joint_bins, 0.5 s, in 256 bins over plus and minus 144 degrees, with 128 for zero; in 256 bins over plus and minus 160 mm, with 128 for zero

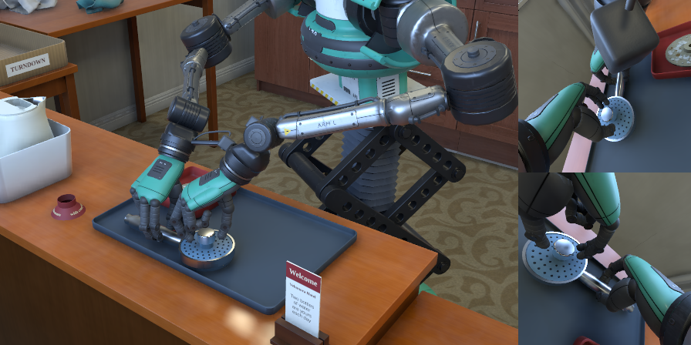R joints 73 -3 -86 68 37 -56 44, 526 194 26, 2 0 -100, 81 58 2, 19, tips 14 29 124, 21 64 125, 10 63 124, -11 42 56, -22 42 51. L joints 83 82 -96 119 61 -37 25, 469 281 61, 0 1 -100, -92 39 0, 40, tips 15 -20 124, 24 -74 126, 7 -74 126, -10 -40 66, -21 -40 59. Torso joints 219. Base. Camera 726 1193 680, -32 -82 -47, -93 37 -1

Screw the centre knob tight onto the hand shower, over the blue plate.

128 128 128 128 128 128 128 12 128 128 128 128 128 128 128 128 128 128 128 128 128 128 128 134 127 123 123 147 130 101 29 129 121 127 127 134 127 128 134 127 128 128 128 128 128 127 128 128 128 128
